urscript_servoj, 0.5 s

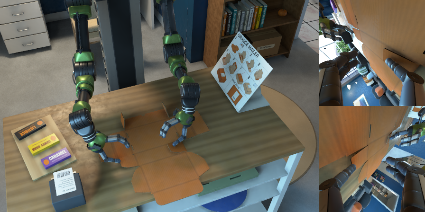R joints 13 39 62 18 -80 -96, 764 -226 58, 34 79 -51, -21 59 78, 69, tips 0 -46 146, 12 41 147, -12 41 147. L joints -9 36 66 9 -76 -73, 761 -4 55, 37 -78 -50, 20 60 -78, 64, tips 0 41 145, 12 -41 147, -12 -41 147. Torso joints 527. Base. Camera 1705 -360 1241, -68 22 -70, 33 94 -2
servoj([0.2292, 0.6784, 1.0749, 0.3180, -1.3977, -1.6827]) # right
rq_move(115) # right
set_thumb([0.000, -0.046, 0.146]) # right
set_index([0.012, 0.041, 0.147]) # right
set_middle([-0.012, 0.041, 0.147]) # right
servoj([-0.1548, 0.6212, 1.1604, 0.1562, -1.3212, -1.2745]) # left
rq_move(125) # left
set_thumb([0.000, 0.041, 0.145]) # left
set_index([0.012, -0.041, 0.147]) # left
set_middle([-0.012, -0.041, 0.147]) # left
set_torso([0.527])
set_base([0.000, 0.000, 0.0000])

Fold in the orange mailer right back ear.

servoj([0.1962, 0.6866, 1.1519, 0.3113, -1.4723, -1.6266]) # right
rq_move(130) # right
set_thumb([0.000, -0.039, 0.146]) # right
servoj([-0.1505, 0.6267, 1.1139, 0.1666, -1.2946, -1.2844]) # left
rq_move(56) # left
set_thumb([0.000, 0.074, 0.140]) # left
set_torso([0.526])
set_base([0.000, 0.000, 0.0002])
